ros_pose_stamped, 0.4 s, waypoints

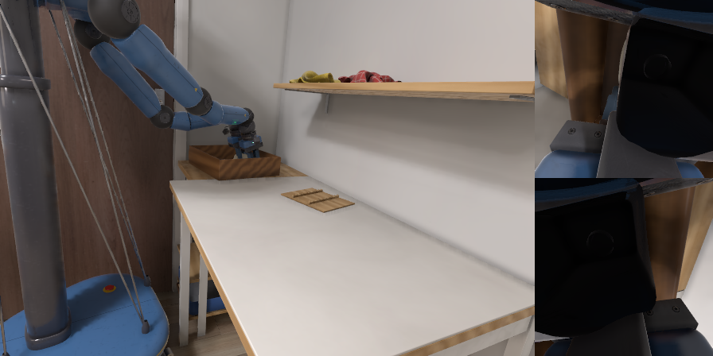R 701 73 34, 31 0 -95, 95 1 31, 19. L 702 187 35, 31 0 -95, -95 -1 -31, 17. Base. Camera -70 -1105 336, 57 79 -25, 82 -56 8
right_pose: {position: {x: 0.7009, y: 0.0727, z: 0.0345}, orientation: {x: 0.696, y: 0.701, z: 0.112, w: 0.113}}
right_gripper: {position: 0.0188}
left_pose: {position: {x: 0.7020, y: 0.1866, z: 0.0347}, orientation: {x: -0.700, y: 0.696, z: -0.113, w: 0.109}}
left_gripper: {position: 0.0171}
base: {forward: 0.0000, left: 0.0000, turn_left: 0.000}

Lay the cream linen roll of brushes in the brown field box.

right_pose: {position: {x: 0.7060, y: 0.0725, z: 0.0298}, orientation: {x: 0.693, y: 0.704, z: 0.109, w: 0.109}}
right_gripper: {position: 0.0162}
left_pose: {position: {x: 0.7070, y: 0.1865, z: 0.0305}, orientation: {x: -0.700, y: 0.698, z: -0.106, w: 0.107}}
left_gripper: {position: 0.0149}
